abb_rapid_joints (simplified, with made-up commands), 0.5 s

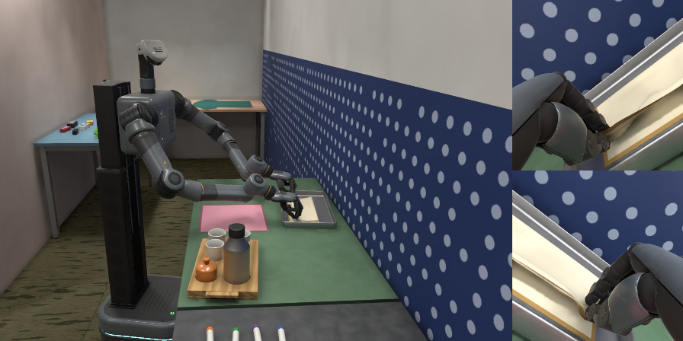R joints 31 30 -49 76 -12 -36 69, 710 -127 34, 39 4 -92, 92 8 39, 0, tips 17 39 123, 24 53 125, 6 53 124, -13 42 58. L joints 43 39 -73 83 -11 -54 97, 681 113 35, 39 3 -92, -92 -8 -39, 0, tips 16 -38 123, 24 -52 125, 6 -51 124, -13 -42 58. Torso joints 666. Base. Camera 722 -1707 736, -11 95 -31, 99 12 2
T_ROB_R: MoveAbsJ [30.5,30.0,-48.9,75.6,-11.8,-36.0,68.6], v10, fine, tool0;
T_ROB_R: g_MoveTo 0.0;
T_ROB_R: Set_thumb [16.7,38.6,123.2];
T_ROB_R: Set_index [24.0,53.1,125.0];
T_ROB_R: Set_middle [5.6,53.5,123.7];
T_ROB_R: Set_ring [-13.4,41.6,58.4];
T_ROB_L: MoveAbsJ [42.5,38.9,-72.8,82.8,-11.4,-53.5,97.3], v10, fine, tool0;
T_ROB_L: g_MoveTo 0.0;
T_ROB_L: Set_thumb [16.4,-38.0,123.3];
T_ROB_L: Set_index [23.9,-52.0,125.4];
T_ROB_L: Set_middle [5.6,-51.3,123.8];
T_ROB_L: Set_ring [-13.5,-42.3,58.4];
Set_torso [666.0];
Set_base [0.0,0.0,0.0];

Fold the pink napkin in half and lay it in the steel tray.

T_ROB_R: MoveAbsJ [30.4,30.5,-48.7,76.3,-11.1,-36.1,68.0], v10, fine, tool0;
T_ROB_R: g_MoveTo 32.6;
T_ROB_R: Set_thumb [16.7,21.6,123.2];
T_ROB_R: Set_index [25.6,71.2,124.3];
T_ROB_R: Set_middle [5.6,71.5,124.7];
T_ROB_R: Set_ring [-13.2,40.3,66.9];
T_ROB_L: MoveAbsJ [42.4,39.7,-72.6,83.6,-11.1,-53.5,97.1], v10, fine, tool0;
T_ROB_L: g_MoveTo 32.4;
T_ROB_L: Set_thumb [16.9,-22.3,123.4];
T_ROB_L: Set_index [25.6,-71.0,124.5];
T_ROB_L: Set_middle [5.6,-71.3,124.8];
T_ROB_L: Set_ring [-13.2,-39.9,67.0];
